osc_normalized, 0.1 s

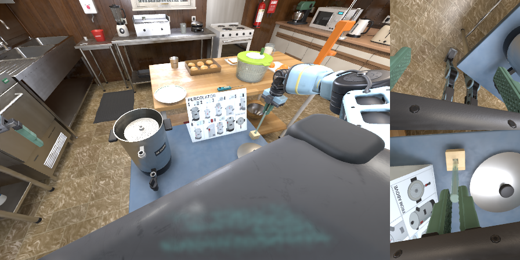R 428 -677 231, 0 -1 -100, -100 1 0, 11. L 486 331 411, -1 0 -100, 31 -95 0, 110. Base. Head -27 47. Camera 87 -36 719, 60 -30 -74, -45 -89 0

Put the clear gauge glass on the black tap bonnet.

[0.000, 0.003, 0.091, 0.000, 0.000, 0.000, 0.86, 0.000, 0.000, 0.000, 0.000, 0.000, 0.000, -1.00, 0.000, 0.000, 0.000, 0.000, 0.000]
